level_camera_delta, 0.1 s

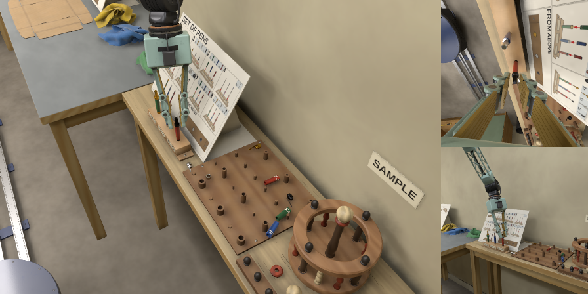R -131 754 866, 6 94 -34, 99 0 16, 23. Camera 869, 0 71 71, 100 0 0

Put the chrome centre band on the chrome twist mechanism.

R500490502500500500500
